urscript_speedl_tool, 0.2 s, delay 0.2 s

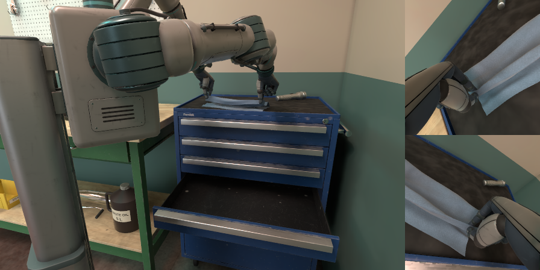R 246 174 1010, -12 99 7, 56 1 83, 0, tips 15 46 119, 17 59 122, 7 33 70, -8 29 64, -17 31 57. L 21 174 1165, -4 100 -6, -57 -7 -82, 0, tips 14 -45 120, 18 -58 121, 7 -33 70, -8 -29 64, -17 -31 56. Camera 606, -1 30 95, 100 2 0

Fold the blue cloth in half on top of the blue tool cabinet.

speedl(in_tool([-0.003, -0.005, 0.003, 0.15, 0.00, 0.00]), a=5) # right
rq_move(255) # right
set_thumb([0.000, 0.000, 0.000]) # right
set_index([0.000, 0.000, 0.000]) # right
set_middle([0.000, 0.000, 0.000]) # right
set_ring([0.000, 0.000, 0.000]) # right
set_little([0.000, 0.000, 0.000]) # right
speedl(in_tool([-0.002, 0.002, -0.002, -0.30, 0.00, -0.01]), a=5) # left
rq_move(255) # left
set_thumb([0.000, 0.000, 0.000]) # left
set_index([0.000, 0.000, 0.000]) # left
set_middle([0.000, 0.000, 0.000]) # left
set_ring([0.000, 0.000, 0.000]) # left
set_little([0.000, 0.000, 0.000]) # left
